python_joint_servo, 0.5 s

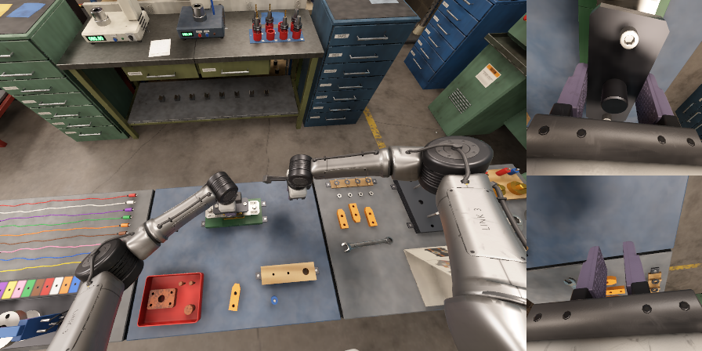R joints 78 37 -111 102 73 -65 -13, 472 -175 1020, 0 0 -100, 99 -11 0, 23. L joints 47 21 -73 88 50 -88 -35, 484 64 976, 0 0 -100, 99 -11 0, 56. Torso joints 561. Base. Camera 222 -12 1691, 45 -9 -89, -19 -98 0
right.servo_j([1.358, 0.649, -1.943, 1.776, 1.277, -1.126, -0.235])
right.gripper.move(0.023)
left.servo_j([0.821, 0.363, -1.270, 1.542, 0.881, -1.538, -0.603])
left.gripper.move(0.056)
torso.move(0.561)
base.move(0.000, 0.000, 0.000)

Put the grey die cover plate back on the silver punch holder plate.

right.servo_j([1.358, 0.649, -1.943, 1.774, 1.277, -1.126, -0.236])
left.servo_j([0.804, 0.351, -1.280, 1.497, 0.864, -1.500, -0.622])
left.gripper.move(0.046)
